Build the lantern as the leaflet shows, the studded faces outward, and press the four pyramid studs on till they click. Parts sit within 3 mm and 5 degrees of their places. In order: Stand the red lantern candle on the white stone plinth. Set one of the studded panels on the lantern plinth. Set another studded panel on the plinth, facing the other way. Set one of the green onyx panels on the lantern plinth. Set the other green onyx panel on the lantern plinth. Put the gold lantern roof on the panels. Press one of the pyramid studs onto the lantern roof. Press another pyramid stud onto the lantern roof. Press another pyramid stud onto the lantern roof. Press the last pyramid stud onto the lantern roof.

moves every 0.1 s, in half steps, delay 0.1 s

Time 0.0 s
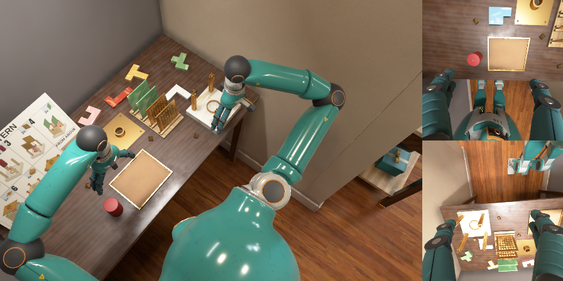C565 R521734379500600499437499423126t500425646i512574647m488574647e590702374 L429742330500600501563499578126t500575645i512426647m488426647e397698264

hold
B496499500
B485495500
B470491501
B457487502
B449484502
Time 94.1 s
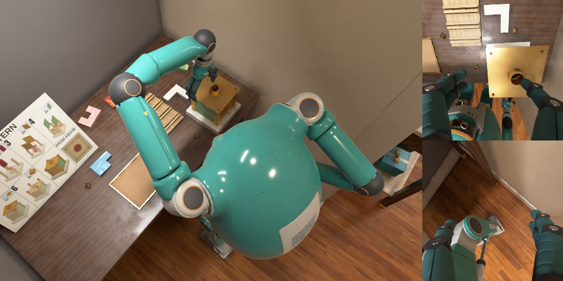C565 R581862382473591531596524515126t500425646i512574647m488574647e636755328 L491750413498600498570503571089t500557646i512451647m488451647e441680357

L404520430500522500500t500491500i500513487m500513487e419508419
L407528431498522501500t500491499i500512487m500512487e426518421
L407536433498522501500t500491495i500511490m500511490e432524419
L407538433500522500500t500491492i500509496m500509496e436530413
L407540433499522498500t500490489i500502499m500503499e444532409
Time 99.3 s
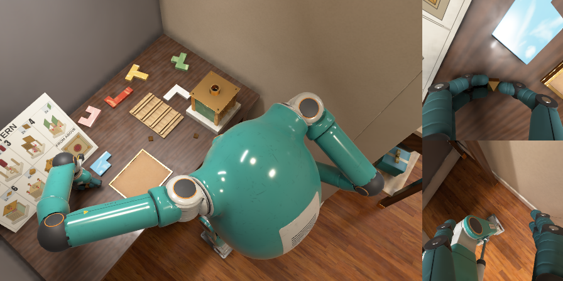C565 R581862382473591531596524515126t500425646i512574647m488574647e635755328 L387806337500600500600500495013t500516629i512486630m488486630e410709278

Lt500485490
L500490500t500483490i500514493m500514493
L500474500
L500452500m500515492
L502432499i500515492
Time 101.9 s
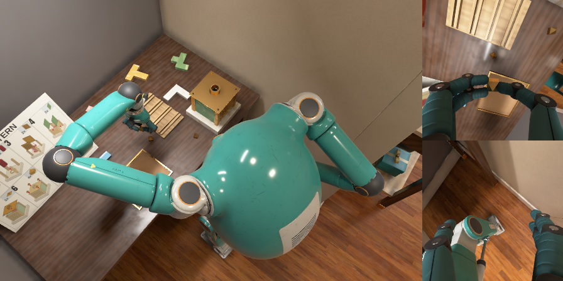C565 R581862382473591531596524515126t500425646i512574647m488574647e635755328 L446770387500600500592500462012t500515629i512486631m488486631e412695323

L593470580501516497500
L593472580502516499500e551484601
L593472580502516499500e561482598
L591470580502516499500e565488591
L590472576502516499500e569492583
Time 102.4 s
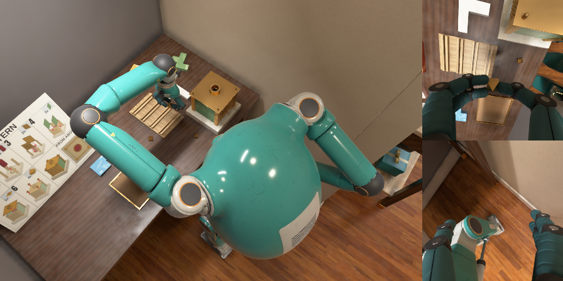C565 R581862382473591531596524515126t500425646i512574647m488574647e635755328 L471762409500600501585500448012t500515629i512486631m488486631e427691350

L584480572500514500500t500484491i500515491m500515491
L567482558502512499500
L546492540502508499500
L523496520
hold
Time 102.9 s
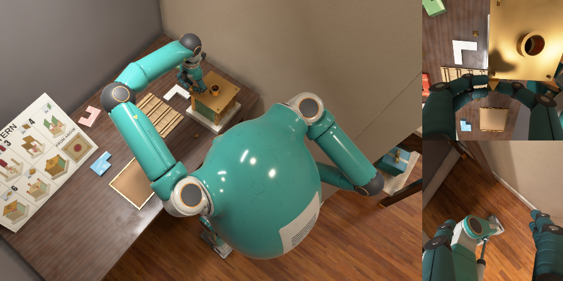C565 R581862382473591531596524515126t500425646i512574647m488574647e635755328 L487758422500600501580500441012t500515629i512486631m488486631e441692364

hold
hold
L499514498
L499528496
L496530495
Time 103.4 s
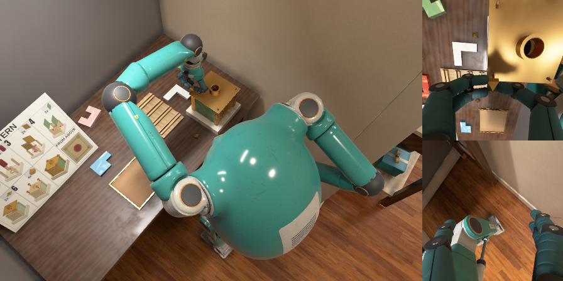C565 R581862382473591531596524515126t500425646i512574647m488574647e635755328 L487761422500600501580500441012t500515629i512486631m488486631e440693364

L497524497
L499514498500498500500
hold
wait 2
L501502502
L501506502
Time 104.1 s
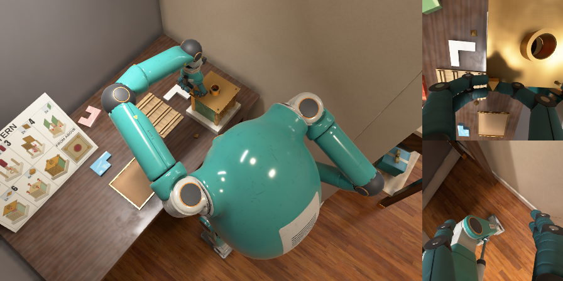C565 R581862382473591531596524515126t500425646i512574647m488574647e635755328 L487765421500600501581500441012t500515629i512486631m488486631e440694365

L501510502
L500512500
L500512500
L500512500
L500510500
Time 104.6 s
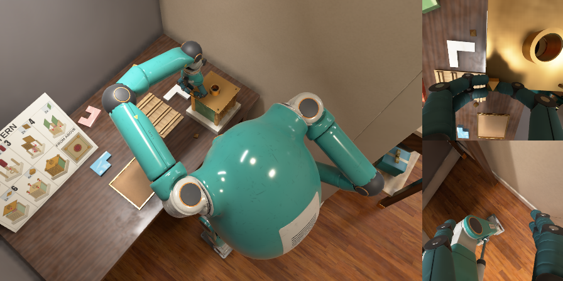C565 R581862382473591531596524515126t500425646i512574647m488574647e635755328 L487767422500600501581500441012t500515629i512486630m488486630e440696365

L500514500
L500518500
L498522501
L500500500
Lt500483490i500515493m500515493
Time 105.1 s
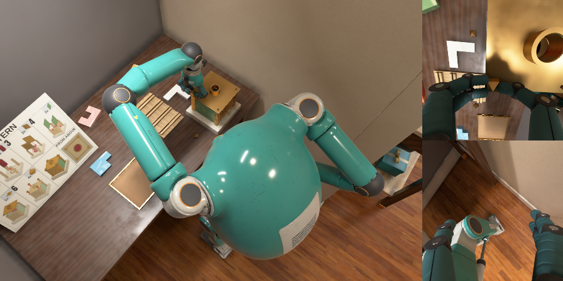C565 R581862381473591531596524515126t500425646i512574647m488574647e635755328 L487768422500600502581501441012t500516629i512486630m488486630e439696365

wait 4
L500498500
L500494500
hold
hold
L500500500
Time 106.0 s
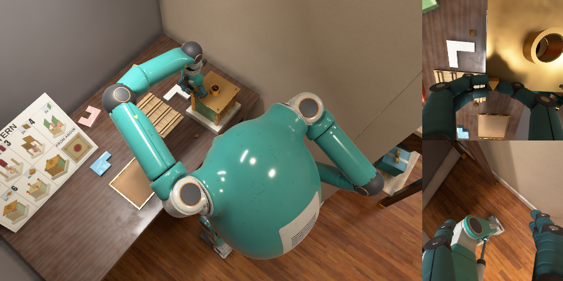C565 R581862382473591531596524515126t500425646i512574647m488574647e635755328 L487767422500600501581500441012t500516629i512487631m488486631e440696365

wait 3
Lt500486490i500513492m500513492
Lt500494496i500506497m500506497
Lt500501500i500499500m500499500
Lt500502500i500498500m500498500
Lt500503500i500497500m500497500
Lt500504500i500496500m500496500
Lt500507501i500492500m500492500
Lt500505500i500494500m500494500
Li500496499m500496499
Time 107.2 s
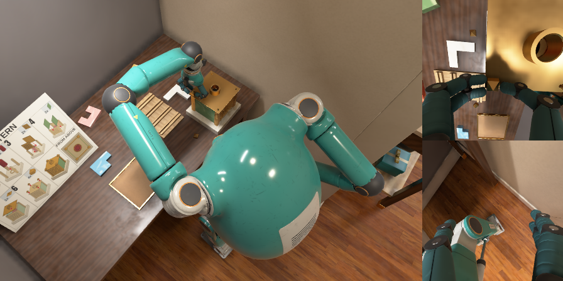C565 R581862382473591531596524515126t500425646i512574647m488574647e635755328 L487767422500600501581500441025t500522630i512480631m488480631e439696365

Lt500500499i500499499
L500498500
L500480500
L497456499
L487434492
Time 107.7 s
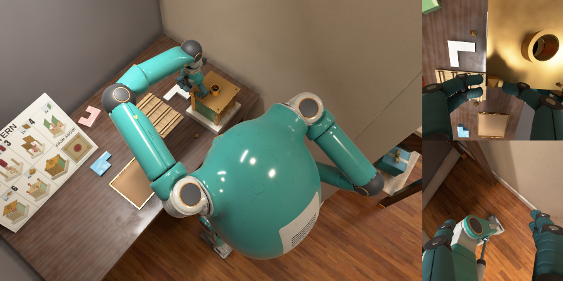C565 R581862382473591531596524515126t500425646i512574647m488574647e635755328 L487763422500600501581500441028t500523629i512478631m488478630e440694364

L475422481t500502500i500497500m500498500
L448450462498500501500t500503500m500497500
L425496444e443494439
L418540440e435512435
L423566445500498500500
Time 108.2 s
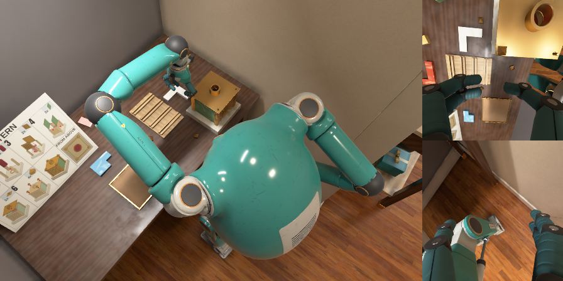C565 R581862382473591531596524515126t500425646i512574647m488574647e636755328 L472756411500600501581500441034t500526629i512475631m488475630e428690351

L431580449
L436582451
L437584453498498501500
L437584453e463536451
L437582455
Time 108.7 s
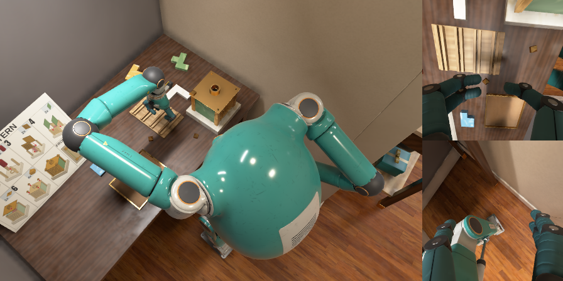C565 R581862382473591531596524515126t500425646i512574647m488574647e636755328 L454779397500600500582500443034t500526629i512475631m488475630e415701337

L440578456
L453562465
L467544475500498500500
L483524487
L494508496
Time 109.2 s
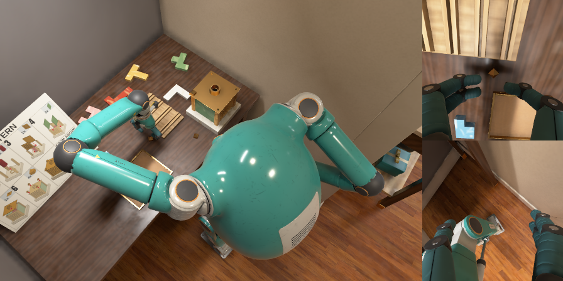C565 R581862382473591531596524515126t500425646i512574647m488574647e636755328 L442793389500600500583500443034t500526629i512475631m488475630e409709328

hold
hold
L506516500m500501500
L512534498
L510542499
L504538499500502500500
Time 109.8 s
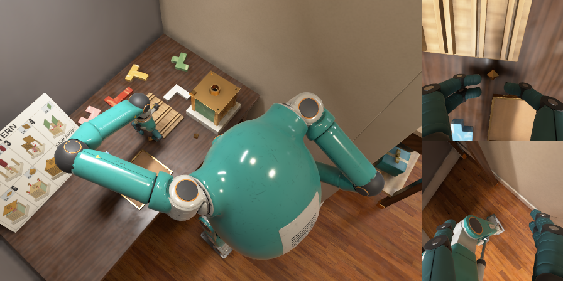C565 R581862382473591531596524515126t500425646i512574647m488574647e635755328 L444798389500600500582500443034t500526629i512475631m488475630e409712330

L502536499t500499500e501514510
L500530500
L500518500
hold
hold
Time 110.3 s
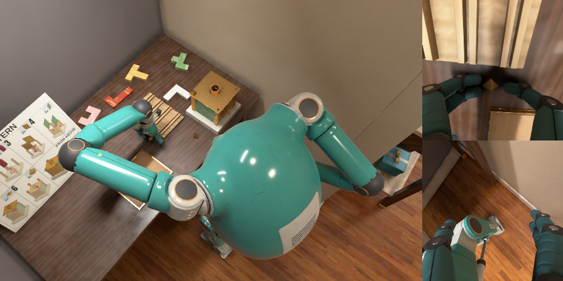C565 R581862382473591531596524515126t500425646i512574647m488574647e635755328 L444806389500600500582500443033t500525629i512475631m488476630e409715331

L500500500
Lt500496500i500504500m500504500
Li500505500m500505500
Lt500496500i500505500m500505500
Lt500497500i500505500m500505500
Li500505500m500505500
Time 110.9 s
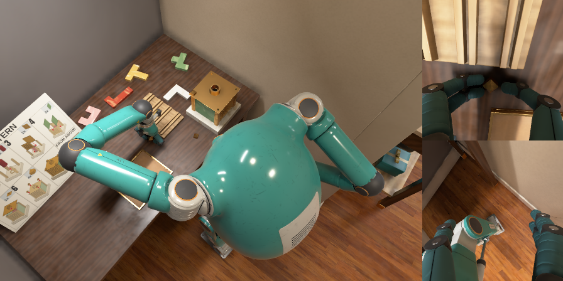C565 R581862382473591531596524515126t500425646i512574647m488574647e635755328 L444806389500600500582500443024t500521629i512480631m488481630e409715331

Lt500498500i500505500m500505500
Lt500497500i500505500m500505500
Lt500496500i500505500m500505500
Lt500496500i500505500m500505500
Lt500501500i500505500m500500499
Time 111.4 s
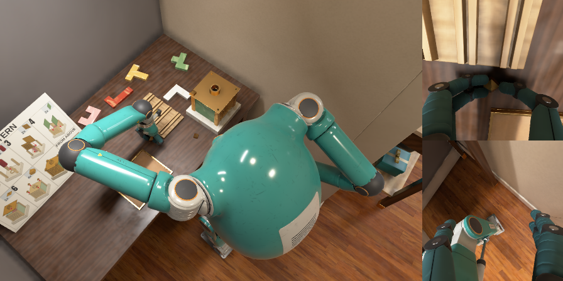C565 R581862382473591531596524515126t500425646i512574647m488574647e635755328 L444805389500600500582500443014t500518630i512487631m488487631e409715331

Lt500497498i500503498m500503498
Lt500490494i500508495m500508495
Lt500487492i500509494m500510495
Lt500488493
L500496500t500487494i500511494m500511495
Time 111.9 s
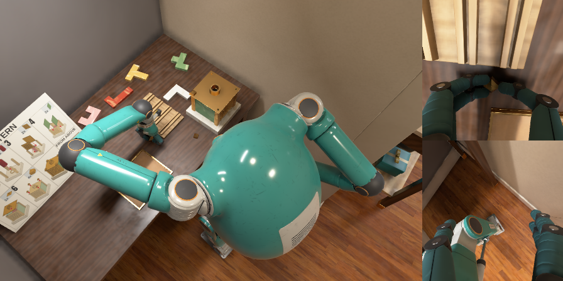C565 R581862382473591531596524515126t500425646i512574647m488574647e635755328 L444805389500600500582500443013t500517629i512487631m488487630e409715331

L500476500
L503452501500498500500
L523426505500492500500
L547410510500486500500
L571410517500478500500e526446534
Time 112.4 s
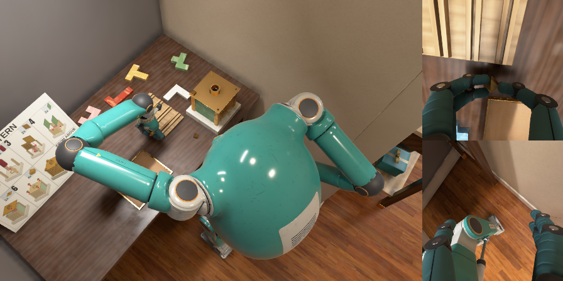C565 R581862382473591531596524515126t500425646i512574647m488574647e635755328 L449790390500600500585500448012t500516629i512487632m488487631e411707331

L588420520500472500500t500487493i500513492m500513493e535446550
L595424520500470500500
L595424522500470500500
L595426522499468498500
L597428521499468498500
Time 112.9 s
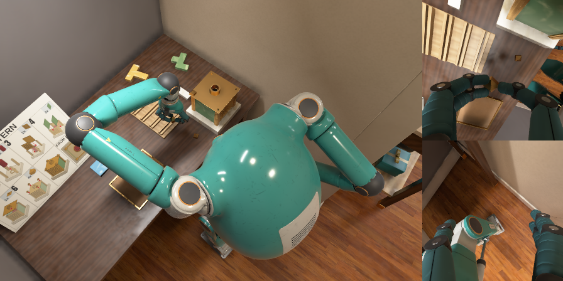C565 R581862382473591531596524515126t500425646i512574647m488574647e635755328 L474769395500600501596500473012t500516629i512487631m488487631e422694345

L604440523500468500500e570452560
L609456526500466500500e579456563
L614474527499464498500e585466563
L609488524499464498500e586476559
L586498519500472500500
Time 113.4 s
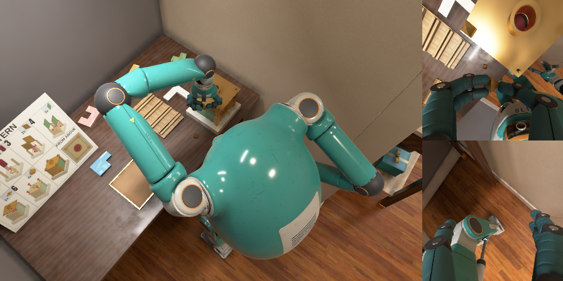C565 R581862382473591531596524515126t500425646i512574647m488574647e635755328 L504759402501600500600499505012t500516629i512487631m488487631e444683361

L559498515502480499500
L530500507
hold
hold
hold
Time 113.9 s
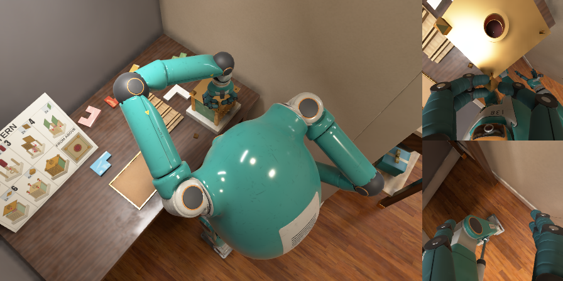C565 R581862382473591531596524515126t500425646i512574647m488574647e635755328 L512758404501600501599499514012t500516629i512487631m488487631e450682365

L500510500496502506500
L501522502493504511500
L501526502494504508500
L500522500496504506500
L500514500
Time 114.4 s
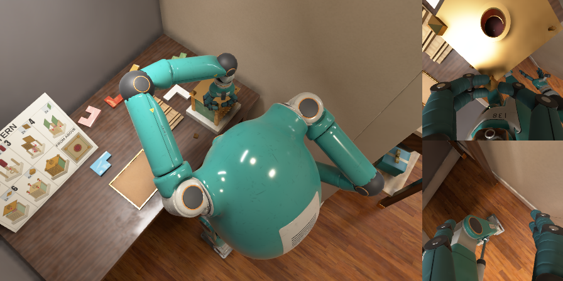C565 R581862382473591531596524515126t500425646i512574647m488574647e635755328 L512763404495600496599506511012t500516629i512487631m488487631e454684368

hold
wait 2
L500502500
L500506500
L500510500
L500510500
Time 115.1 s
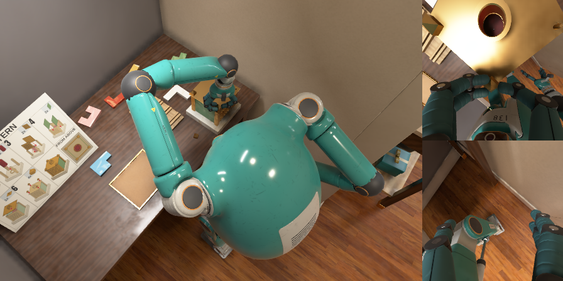C565 R581862382473591531596524515126t500425646i512574647m488574647e635755328 L512765404494600496599506511012t500516629i512487631m488487631e455685369

L500510500t500488494i500513491
L500512500
L500512500
L500512500
L500516500t500486492i500514490m500514492
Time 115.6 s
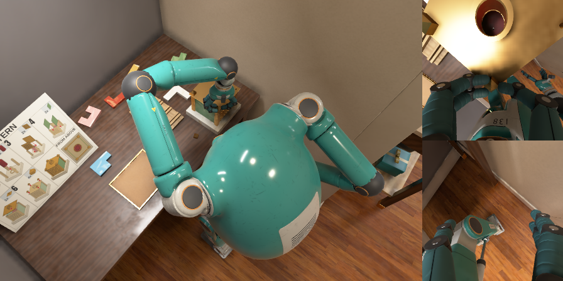C565 R581862382473591531596524515126t500425646i512574647m488574647e635755328 L512767404494600497599506511012t500517629i512487631m488487631e455686370

L500518500t500484491i500516489m500515491
L501500502500500500500m500516491
Lt500483489i500515491
L500500500
hold
hold
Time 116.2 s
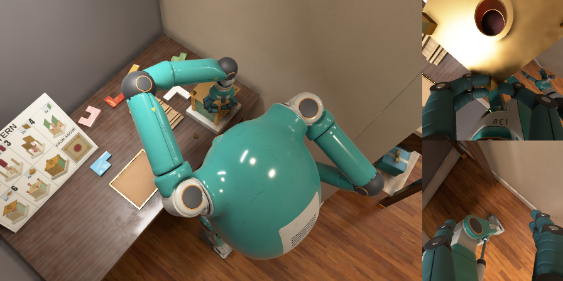C565 R581862382473591531596524515126t500425646i512574647m488574647e635755328 L512767404495600497599506511012t500516629i512487631m488487631e454687370

hold
L498498501
L498496501
hold
L500496500
hold
hold
L500500500
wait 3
Lt500489494i500510495m500510495
Lt500498499i500502499m500502499
Lt500501500i500499500m500499500
Lt500503500i500497500m500497500
Lt500504500i500496500m500496500
Lt500506501i500492500m500492500
Lt500506500i500493499
Lt500503500
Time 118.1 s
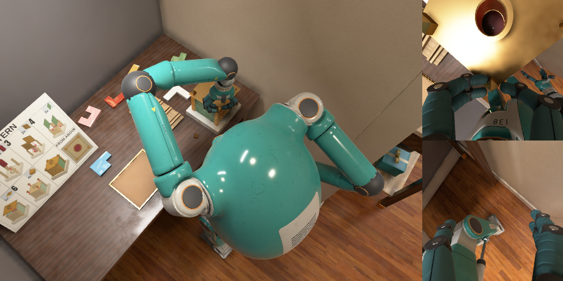C565 R581862382473591531596524515126t500425646i512574647m488574647e635755328 L512767404494600497599506511023t500522630i512481632m488481631e454686370

Lm500498499
Lt500499500
L500490500
L500466500
L497440499500492500500
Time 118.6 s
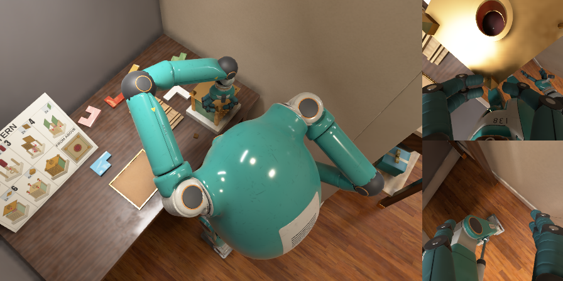C565 R581862382473591531596524515126t500425646i512574647m488574647e635755328 L512764404495600497599506511028t500523629i512478631m488478630e454685369

L492424496503472501500
L486430494503448501500t500503500i500497500m500497500
L480460492505426503500e497456465
L475488489505412503500m500497500e498460467
L475500487505408503500e496466468
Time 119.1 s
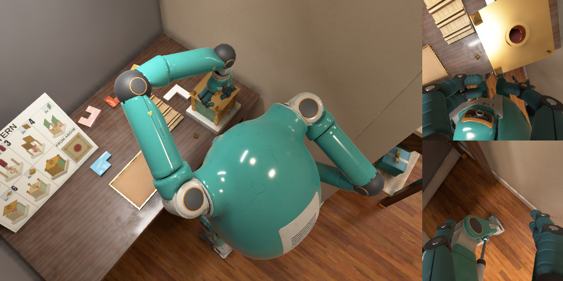C565 R581862382473591531596524515126t500425646i512574647m488574647e635755328 L508751402495600497580506560033t500526629i512475631m488476630e453674360

L475500487504406501500e496468468
L475502487504406501500
L475498487504406501500e488484475
L475500489504406501500e481494479
L475502487504406501500e475500481
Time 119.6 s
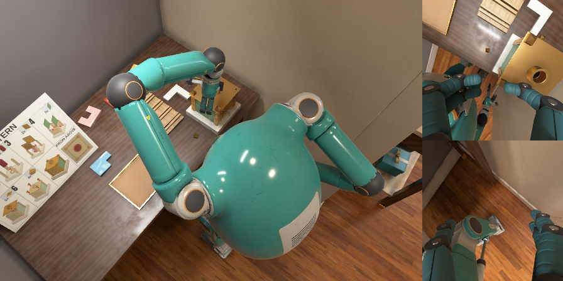C565 R581862382473591531596524515126t500425646i512574647m488574647e635755328 L501751399498600498504502600034t500526629i512475631m488475630e450668353

L475504487504406501500e481496481
L475520487503408501500e479504488
L477548488503410501500e487508498
L478582490502416499500e499510509
L480604492502430499500
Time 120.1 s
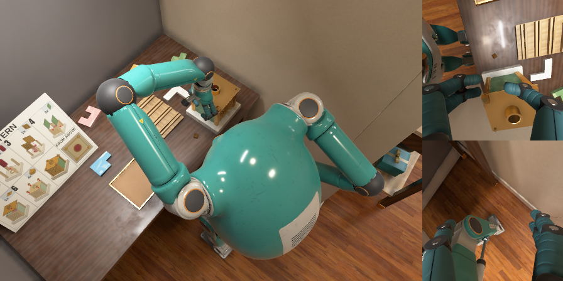C565 R581862382473591531596524515126t500425646i512574647m488574647e636755328 L495761395499600499428500569034t500526629i512475631m488475630e446669351

L485618492502442499500
L487620494502450499500
L487608494502458499500
L490580495502468499500
L494550496502480499500
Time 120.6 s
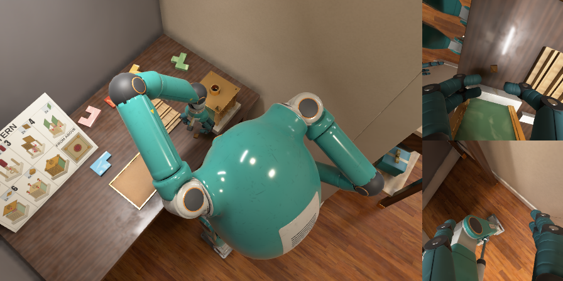C565 R581862382473591531596524515126t500425646i512574647m488574647e635755328 L491790394500600500405501531034t500526629i512475631m488475630e451678362

L497522499
L500506500500498500500
hold
hold
L499518503501500502500
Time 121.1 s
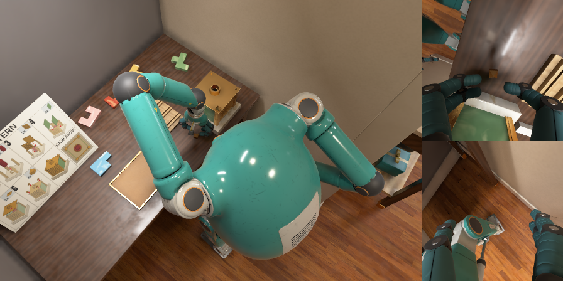C565 R581862382473591531596524515126t500425646i512574647m488574647e635755328 L491793393501600500404501528034t500526629i512475631m488475630e452679363

L499536503
L501542502
L501538502
L498536501
L500532500
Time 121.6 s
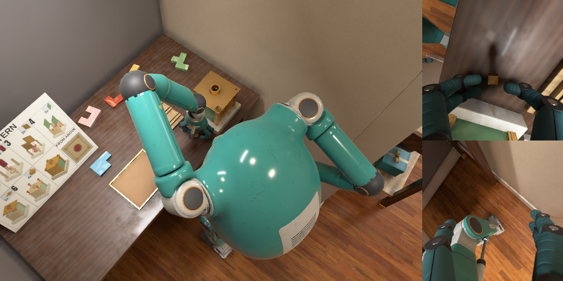C565 R581862382473591531596524515126t500425646i512574647m488574647e635755328 L491803394500600500404500528034t500526629i512475631m488475630e455685369

L500518500
hold
hold
L499500498t500496500i500504500m500504500
Lt500495499i500503499m500502499
Lt500496500i500503500m500503500
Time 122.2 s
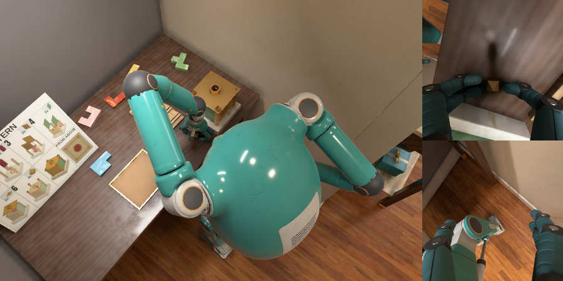C565 R581862382473591531596524515126t500425646i512574647m488574647e635755328 L491806394500600500404500528029t500523629i512477631m488477630e455686370

Lt500497500i500505500m500505500
hold
Lt500498500i500505500m500505500
Lt500497500i500505500m500505500
Li500505500m500505500
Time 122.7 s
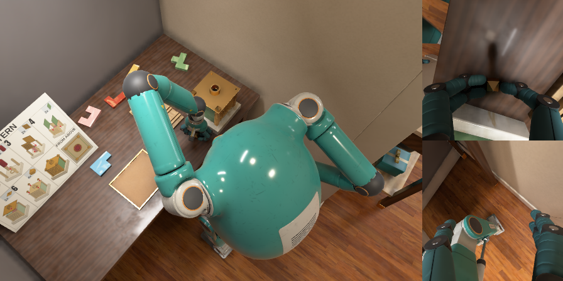C565 R581862382473591531596524515126t500425646i512574647m488574647e635755328 L491805394500600500404500528019t500520629i512483631m488483630e455686370

Lt500497500i500505500m500505500
Lt500497500i500505500m500505500
Lt500500499i500501499m500501499
Lt500493496i500506497m500505497
Lt500486491i500511493m500510494
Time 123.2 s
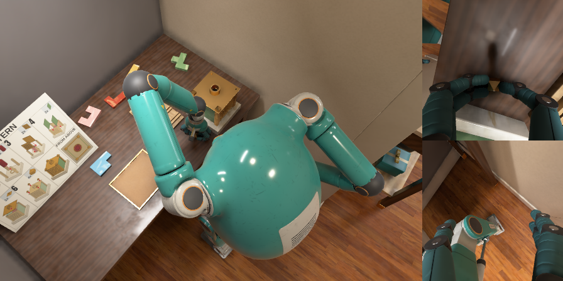C565 R581862382473591531596524515126t500425646i512574647m488574647e635755328 L491805394500600500404500528014t500518629i512487631m488487630e455686370

L500496500t500483490i500514492m500513493
L500476500
L500450500t500483490i500515492m500515492
L500416500
L499390498
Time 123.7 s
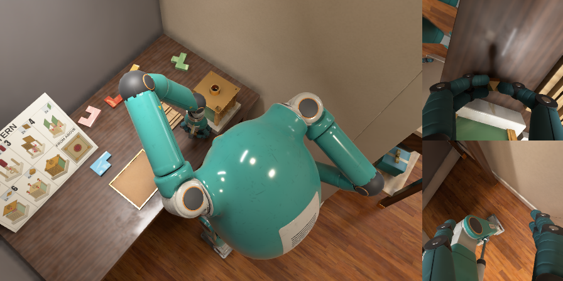C565 R581862382473591531596524515126t500425646i512574647m488574647e635755328 L491795394500600500404500528012t500516629i512487631m488487631e452680364

L502378499
L503376501
L511378509500504500500
L526386521500508500500e490480470
L549410543498512501500
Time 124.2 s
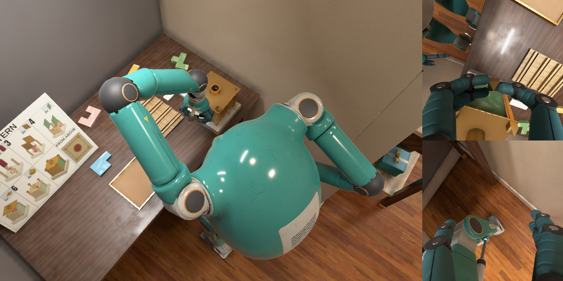C565 R581862382473591531596524515126t500425646i512574647m488574647e635755328 L493762396500600501405499530012t500516629i512487631m488487631e447667349

L571436565497518499500
L588454577500524500500
L591464580500524500500
L591468582500524500500
L591476580500524500500
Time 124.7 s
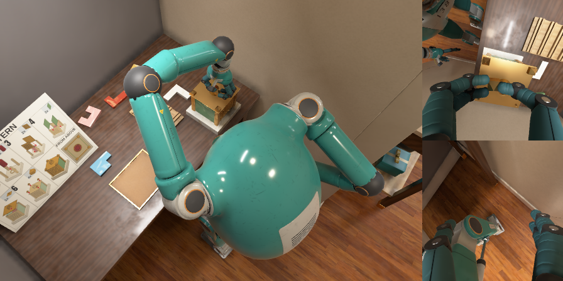C565 R581862382473591531596524515126t500425646i512574647m488574647e635755328 L516748415500600500413500549012t500516629i512487631m488487631e465672364

L581508571502522499500
L567542558502518499500
L536556535502510499500
L511552513
L499530503
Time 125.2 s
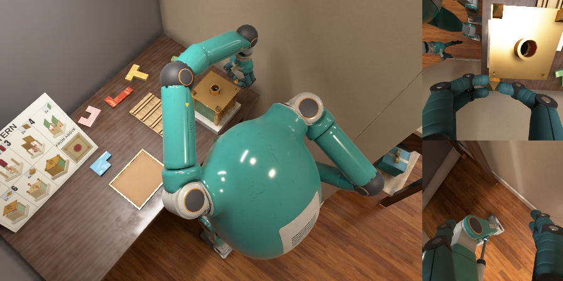C565 R581862382473591531596524515126t500425646i512574647m488574647e635755328 L530757428499600500420500560012t500516629i512487631m488487631e480683375

L498510501
hold
hold
L498514501502498499500
L499526503502496499500
L499528503
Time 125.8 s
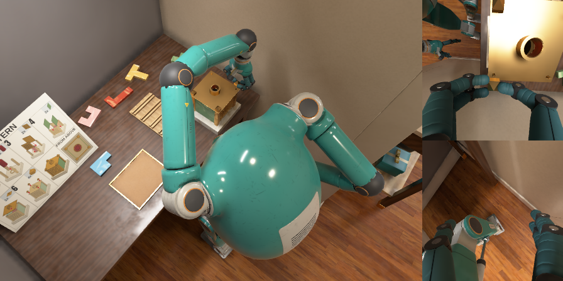C565 R581862382473591531596524515126t500425646i512574647m488574647e635755328 L530760428500600501419499559012t500516629i512487631m488487631e480684375

L501522502500498500500
L501514502
hold
hold
hold
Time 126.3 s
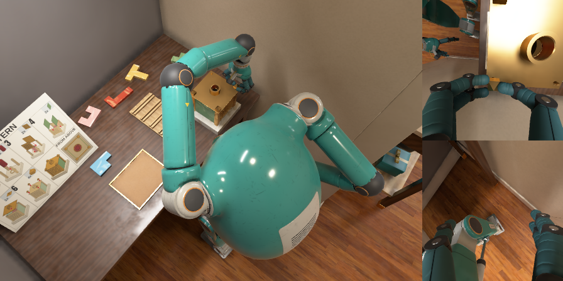C565 R581862382473591531596524515126t500425646i512574647m488574647e635755328 L530764428500600501419499558012t500516629i512487631m488487631e480686376

L499502498
L499506498
L500510500497500499500
L500512500
L500512500500500500500i500516491m500516491
L500510500
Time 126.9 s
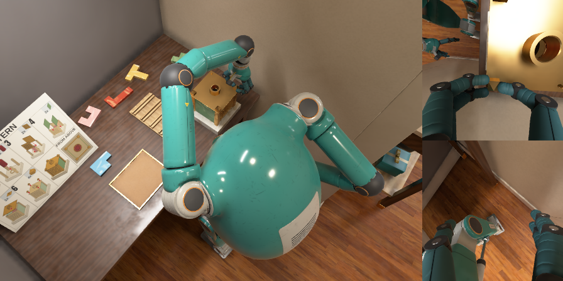C565 R581862382473591531596524515126t500425646i512574647m488574647e635755328 L530767428500600500419500558012t500516629i512487631m488487631e480687377

L500510500
L500512500
L500516500
L500520500
L501500502
